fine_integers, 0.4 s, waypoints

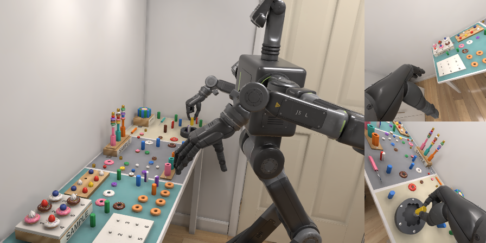R 179 -549 904, 0 -1 -100, 97 22 0, 3, tips 15 35 124, 15 61 125, 7 45 63, -10 43 56, -22 42 51. L 276 439 1113, 0 0 -100, -100 0 0, 96, tips 15 12 123, 21 -106 124, 4 -106 125, -13 -107 122, -28 -104 102. Base. Camera 409 1195 1503, -9 -94 -33, -99 7 7
17901,-54891,90380,19574,24548,-76,349,1510,3465,12424,1546,6095,12512,687,4533,6263,-995,4302,5575,-2184,4178,5109,27586,43893,111277,-22216,22201,10,9600,1503,1198,12309,2110,-10565,12424,402,-10619,12530,-1255,-10691,12154,-2814,-10436,10223,0,0,0

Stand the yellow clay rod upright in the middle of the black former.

18018,-55035,89706,19621,24604,-15,0,1618,4348,12140,1646,5186,12225,684,4535,6253,-1025,4243,5572,-2147,4182,5125,27596,43881,111276,-22224,22209,3,9600,1501,1195,12310,2112,-10563,12425,402,-10616,12531,-1257,-10692,12153,-2816,-10435,10224,-6,-9,1
